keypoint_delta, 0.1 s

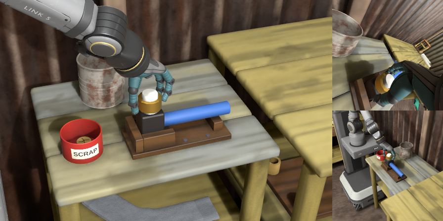R -28 566 807, -1 100 -2, 70 2 71, 56, tips 13 5 104, 20 73 105, 5 74 105. Base. Camera 666, 1 59 81, 100 -1 0

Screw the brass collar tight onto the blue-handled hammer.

R500498501537502489470499518t500500500i500500500m500500500 B500500500
